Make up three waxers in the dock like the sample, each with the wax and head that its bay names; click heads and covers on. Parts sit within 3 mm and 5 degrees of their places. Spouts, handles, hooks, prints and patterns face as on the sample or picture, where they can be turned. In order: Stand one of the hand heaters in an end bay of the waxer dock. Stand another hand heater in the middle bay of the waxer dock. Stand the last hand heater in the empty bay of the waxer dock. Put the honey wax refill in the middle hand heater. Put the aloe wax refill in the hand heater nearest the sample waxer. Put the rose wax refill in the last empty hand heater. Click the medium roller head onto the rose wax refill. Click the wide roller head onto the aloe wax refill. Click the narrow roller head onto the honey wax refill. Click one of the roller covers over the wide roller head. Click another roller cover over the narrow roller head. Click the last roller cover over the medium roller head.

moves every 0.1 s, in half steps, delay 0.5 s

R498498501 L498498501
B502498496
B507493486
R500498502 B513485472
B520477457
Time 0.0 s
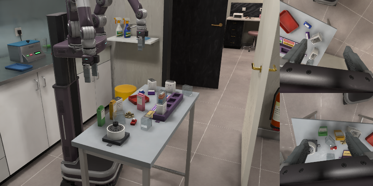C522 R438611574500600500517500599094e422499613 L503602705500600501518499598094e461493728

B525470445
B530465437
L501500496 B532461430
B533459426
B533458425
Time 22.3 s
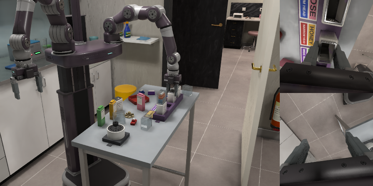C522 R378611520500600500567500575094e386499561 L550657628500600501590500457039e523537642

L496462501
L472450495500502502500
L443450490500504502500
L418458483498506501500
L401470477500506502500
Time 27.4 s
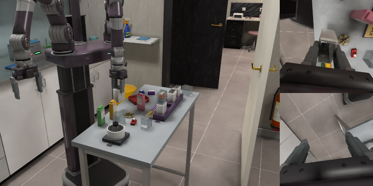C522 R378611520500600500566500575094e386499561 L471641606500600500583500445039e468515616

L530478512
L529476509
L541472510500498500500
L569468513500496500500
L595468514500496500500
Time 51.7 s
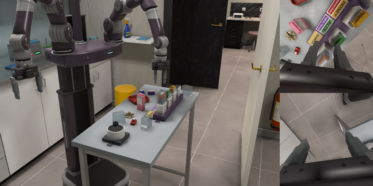C522 R378611520500600500566500575094e386499561 L528630609500600500600500505040e503513633

L448524509500462502500
L454532509500464502500
L461538507500464500500
L474540506500468500500
L484538506500472500500
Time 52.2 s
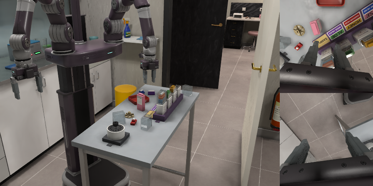C522 R378611520500600500566500575094e386499561 L511631610500600500591500542040e494509631

L493528504500480500500
L497518503500488500500
L499508504500494500500
hold
hold
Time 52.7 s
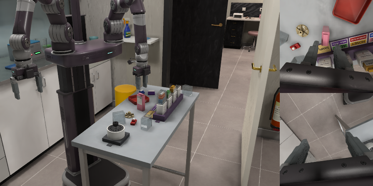C522 R378611520500600500566500575094e386499561 L503640611500600501576500566040e492514626

hold
L500512500498500500500
L498528500
L498538500
L500538500
L500530502
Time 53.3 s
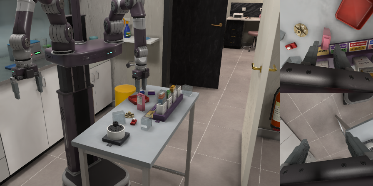C522 R378611520500600500566500575094e386499561 L502643611500600501570500572040e493518624

L499522504
hold
hold
hold
L500500502498500500472
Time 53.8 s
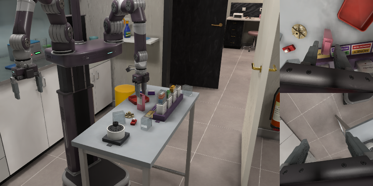C522 R378611520500600500566500575094e386499561 L502651610500600500570500572040e495525621

hold
hold
hold
L501492502500498500500
L501478504500496500500
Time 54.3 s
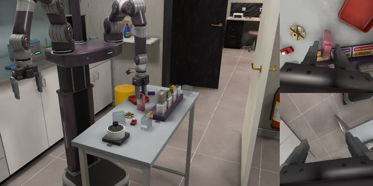C522 R378611520500600500566500575094e386499561 L502654610500600500570500572040e495527620

L501464504500488500500
L505454505498478500500
L510446511500470500500
L515444514500466500500
L523444516500464500500
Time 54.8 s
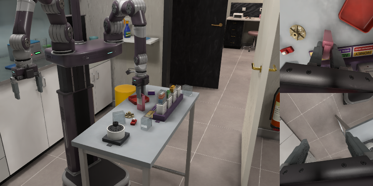C522 R378611520500600500566500575094e386499561 L502653610500600500569500572023e495527620

L528448520500464500500
L533452525500464500500
L537454526500464500500
L538456528500462500500
L538460528500464500500
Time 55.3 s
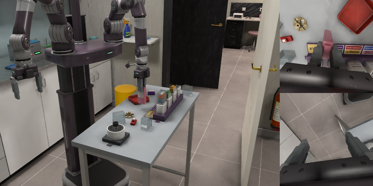C522 R378611520500600500567500575094e386499561 L504642612500600500553500585023e494516625

L540464529500464500500
L544466530500464500500
L546470530500464500500
L545472532500464500500
L547474533500464498500
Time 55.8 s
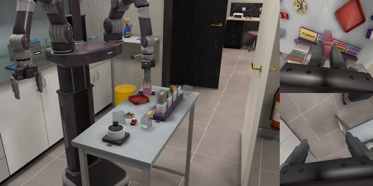C522 R378611520500600500566500575094e386499561 L513629618500600500521500598023e496506636

L547476533500464498500
L549478533500464500500
L549482533500464500500
L549484533500462500500
L551486536500462498500
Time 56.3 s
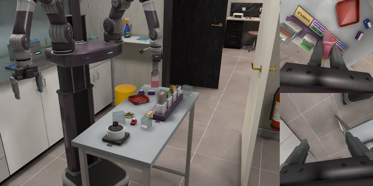C522 R378611520500600500566500575094e386499561 L525620626500600499484501599023e500501647

L551490536500464498500
L551496536500464500500
L551502536500464500500
L551508536500464498500
L547516533500464498500
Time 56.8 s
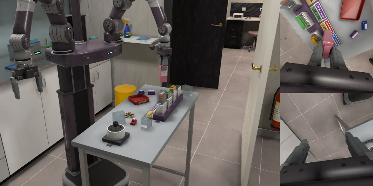C522 R379611520500600500566500575094e386499561 L539615635500600499452500588023e505500654

L544524530500464500500
L535532523500466500500
L523536516500472498500
L510532511500478498500
L503522505500484498500
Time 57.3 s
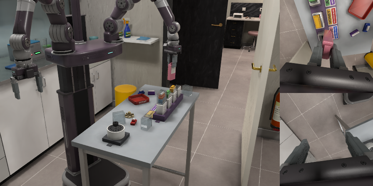C522 R378611520500600500566500575094e386499561 L551616643500600500428500569023e511503658

L498512501500490500500
hold
hold
hold
hold
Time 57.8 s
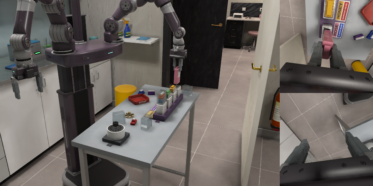C522 R379611520500600500566500575094e386499561 L559625648500600500411500546023e518511660

hold
hold
L498498501
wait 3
L500504502499500498500
L499510504
L499516504
L500520502
L500542502500500498500
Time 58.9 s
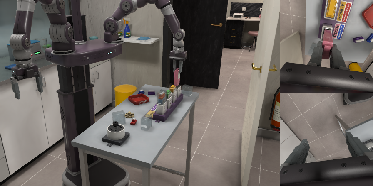C522 R379611520500600500566500575094e386499561 L559627648500600500409500542023e519513659

L500562502
L500568502
L500562502
L497542503
L497524503
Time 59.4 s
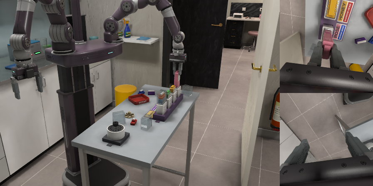C522 R379611520500600500566500575094e386499561 L559631648501600500409501542023e521515659

L500510502
L500504502
L500500502
hold
hold
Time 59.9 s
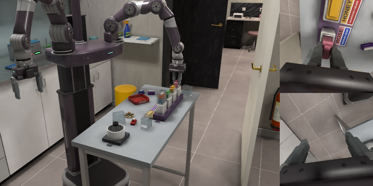C522 R379611520500600500566500575094e386499561 L559647648502600499409502542023e526527657

hold
L500498502500500500517
hold
hold
hold
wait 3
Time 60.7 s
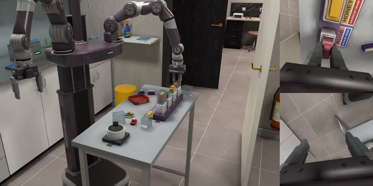C522 R378611520500600500566500575094e386499561 L559648648502600500409502542023e527529657

hold
L498490501
L498472501500500502500
L486456507
L466448518500504502500
L441456528501508502500
L420476537501510502500
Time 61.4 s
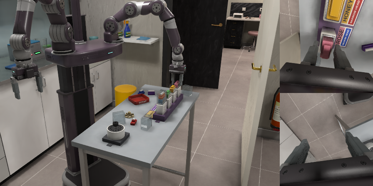C522 R379611520500600500566500575094e386499561 L559648648502600500409502542040e527529657

L406496544500510502500
L405510548500510500500
L410516545502508500500
L420520539501508502500
L430520534500508502500
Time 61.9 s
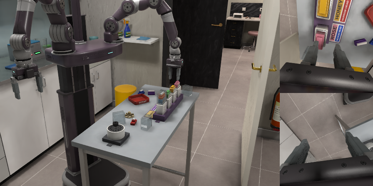C522 R379611520500600500566500575094e386499561 L553638651501600500411501545040e522518660

L427528535500508502500
L420536537500508500500
L417546541500510500500
L420554539500510500500
L438552532500508500500
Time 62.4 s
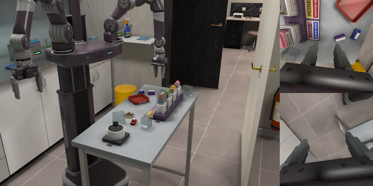C522 R378611520500600500566500575094e386499561 L528641663500600500415500553040e518515665

L461544523502506500500
L474538514502504500500
L482534508500504500500
L490530506
L495520505500502498500
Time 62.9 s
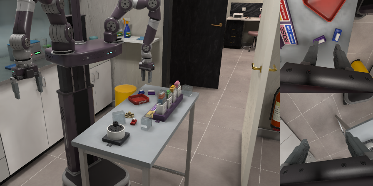C522 R378611520500600500566500575094e386499561 L509651671500600499420500559040e521525670

hold
L500500502500500500500
L500500500
hold
hold
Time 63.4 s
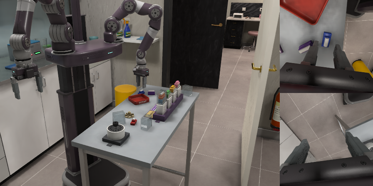C522 R378611520500600500566500575094e386499561 L502663675500600500422500563040e524540673

hold
L500498502
hold
hold
L501498502
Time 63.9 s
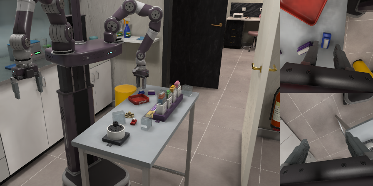C522 R378611520500600500566500575094e386499561 L502663675500600500422500563040e524540673

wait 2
L500502502
L500514500
L499528498500502498500
L499538498
L500540500
L500534500500500500500
L500522502
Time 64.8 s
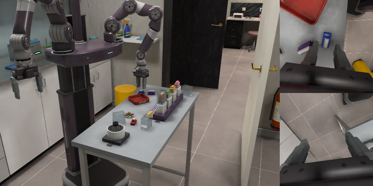C522 R378611520500600500566500575094e386499561 L502663675500600500422500563040e524540673

L500510502
hold
L498500501
hold
L500500502500500500472
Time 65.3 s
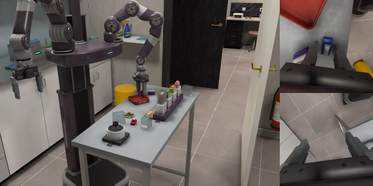C522 R379611520500600500566500575094e386499561 L502672674501600500423500564040e526550671

hold
hold
hold
L500496500
L500480500
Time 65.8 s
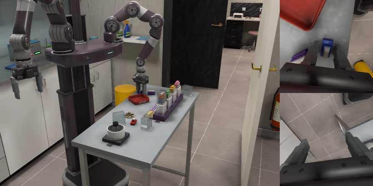C522 R378611520500600500566500575094e386499561 L502674674501600500423500564039e526551672

L502462499500498500500
L514442495500494502500
L528428488500492502500
L545422478500492502500
L561424472500490500500
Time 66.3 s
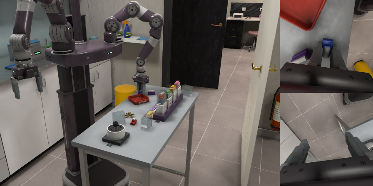C522 R379611520500600500566500575094e386499561 L502672674501600500423500564023e525550671

L572432467498490500500
L582438463498490500500
L586446464500490502500
Re500500502 L588450463500490500500e501460482
Re500500502 L590456461500492500500e507472481
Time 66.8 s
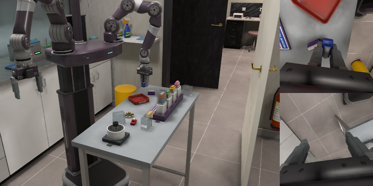C522 R378611520500600500566500575094e386499561 L509656671500600500419500559023e523533669

L591464459498492500500
L591472457498490500500
L591476457499490498500
L582488463500492498500
L567500472500494500500
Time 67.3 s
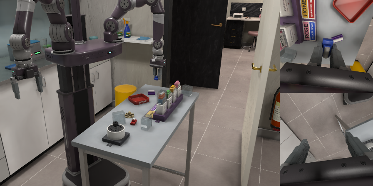C522 R378611520500600500566500575094e386499561 L531641661500600500414500551023e519516664

L544512482498494500500
L523516491499496498500
L509512498
hold
hold
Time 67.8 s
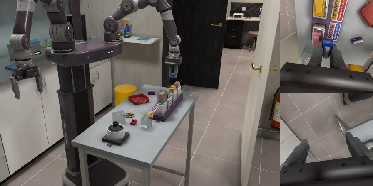C522 R379611520500600500566500575094e386499561 L554636650499600501410499544023e522517659

hold
hold
hold
L498500501
hold
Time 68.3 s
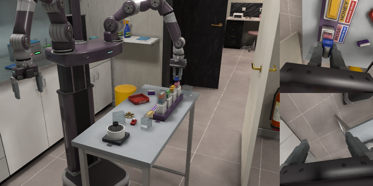C522 R378611520500600500567500575094e386499561 L559639648500600500409500542023e525522658

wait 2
L500500502
L500504502
L500508502
L500510502
L498510501
L498510501
L500510502
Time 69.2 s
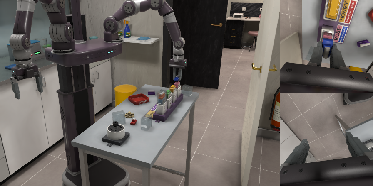C522 R378611520500600500566500575094e386499561 L559639648500600500409500542023e525522658

L500510502
L498514501
L498516501
L498518501
L498520501
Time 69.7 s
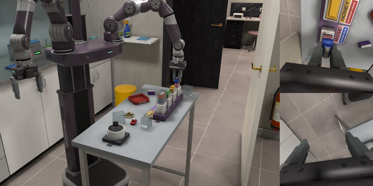C522 R378611520500600500566500575094e386499561 L559642648500600500409500542023e525524658

L498522501
L498526501
L498530501
L497536503500500502500
L497540503
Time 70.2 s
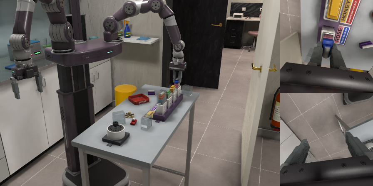C522 R378611520500600500566500575094e386499561 L559644649501600501409500542023e526526657

L506504501
R508498500
L506504500500500500500
L502504500
hold
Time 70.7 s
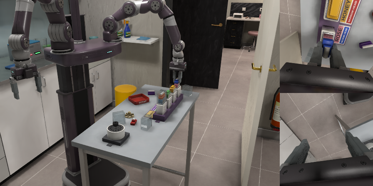C522 R377611520501600500566500575094e386499561 L560644649501600501409500542023e527527657

L500498502500500500500
hold
hold
hold
hold
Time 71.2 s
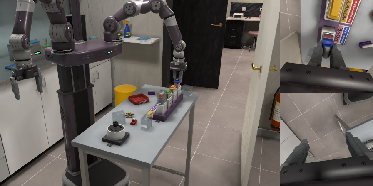C522 R378611520500600500566500575094e386499561 L560644648500600501409499542023e526526657

L498498501500500500500
hold
L500498502
hold
hold
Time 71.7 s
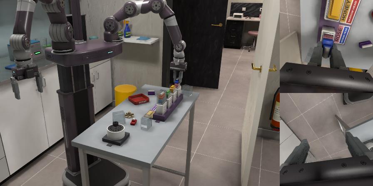C522 R378611520500600500566500575094e386499561 L560644648499600502409499542023e526526657

L500498502500500500517
hold
hold
hold
L500492502499500498500
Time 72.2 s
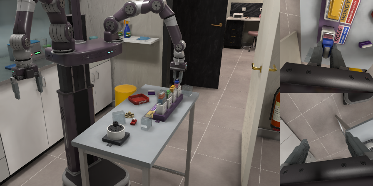C522 R378611520500600500566500575094e386499561 L560644648499600502409498542023e526526657

L500478502497500497500
L497460503497506497500
L490448508498518500500
L476446514500528502500
L456456526500532502500
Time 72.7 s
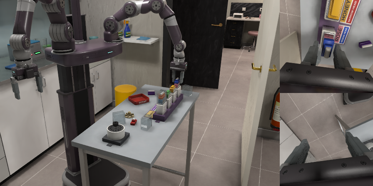C522 R378611520500600500566500575094e386499561 L560643648499600502409498542040e526526657

L444472535500534500500
L438488540500536500500
L436504541500536500500
L436514541500534502500
L436522539501534502500
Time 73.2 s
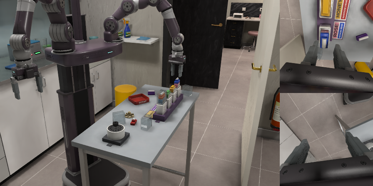C522 R378611520500600500566500575094e386499561 L557632650500600500416500555040e522517659

L441530537502536500500
L444538535500536500500
L446542534500534500500
L450548533500534500500
L453556529500536500500
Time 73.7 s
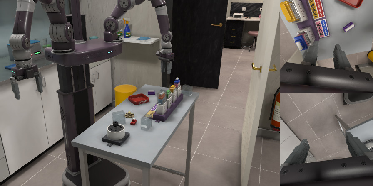C522 R378611520500600500566500575094e386499561 L540632660500600499438501578040e516509665

L461562523498536500500
L468564521500536500500
L475562516502532500500
L483556510500528498500
L493544504500522498500
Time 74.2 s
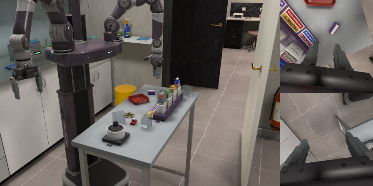C522 R378611520500600500566500575094e386499561 L526643669500600500467500594040e518515669

L497530503500516500500
L498518501500508500500
Le376510510
Le374502509
L500498502
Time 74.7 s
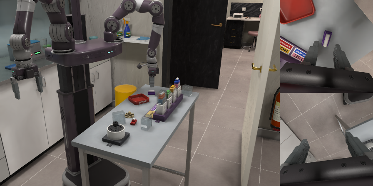C522 R378611520500600500566500575094e386499561 L519660672500600499496501600040e525531672

Le375502512
Le375502512
Le431496503
Le431496503
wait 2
Re502506509 L498514500500502500500
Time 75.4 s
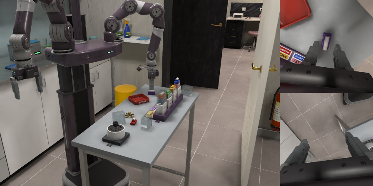C522 R378611520500600500566500575094e386499561 L519663672500600500501500600040e526536672

L498530500
L500538500
L502540500502500500500
L500536502
L498524501
L498510501
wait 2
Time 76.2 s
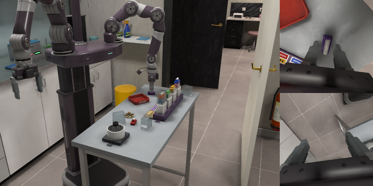C522 R378611520500600500566500575094e386500562 L519669672500600500502500600040e527542671

L498498501498500500472
hold
L500500502500500500500
hold
L500496502
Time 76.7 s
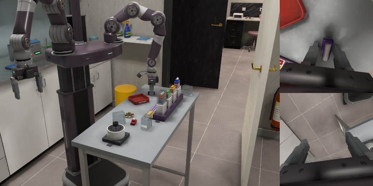C522 R378611520500600500566500575094e386500562 L519674672500600501502499600040e528547670

L500482500500496500500
L500462498498490500500
L503442486498482500500
L507428473500474500500
L513422456500466500500
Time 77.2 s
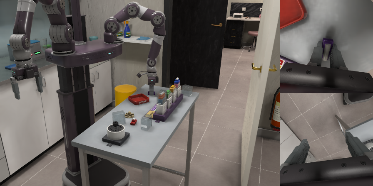C522 R378611520500600500566500575094e386500562 L519674672500600500502500600023e528547671

L517422440498462500500
L520428429498460501500
L523436427500462502500
L525442426500464500500
L523450425498464500500e465464460
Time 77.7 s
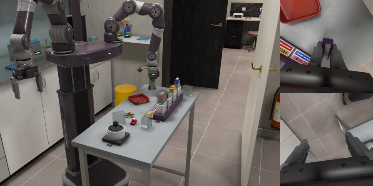C522 R378611520500600500566500575094e386500562 L521661668501600500486500599023e525536668

L524454422498464500500e467472461
L526456414500462502500e471478460
L528458408500462502500e479486460
L528464406498462501500e484496459
L530474407498460500500e490506460
